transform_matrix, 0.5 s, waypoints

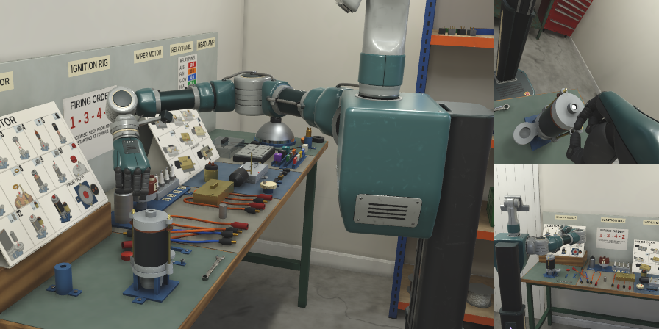R 538 -182 200, 0 0 -100, -50 87 0, 0, tips 17 35 107, 19 54 108, 7 44 68, -10 41 60, -21 40 54. Base. Camera 158 1017 656, 11 -95 -28, -99 -13 4
matrix: -0.866 -0.500 -0.001 0.538 -0.500 0.866 0.000 -0.182 0.001 0.000 -1.000 0.200; gripper: 0.000; thumb: 0.017 0.035 0.107; index: 0.019 0.054 0.108; middle: 0.007 0.044 0.068; ring: -0.010 0.041 0.060; little: -0.021 0.040 0.054
base: 0.000 0.000 0.000

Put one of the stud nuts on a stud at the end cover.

matrix: -0.726 -0.687 -0.008 0.545 -0.687 0.726 -0.004 -0.148 0.009 0.003 -1.000 0.190; gripper: 0.001; thumb: 0.018 0.038 0.105; index: 0.019 0.051 0.106; middle: 0.007 0.044 0.067; ring: -0.010 0.042 0.059
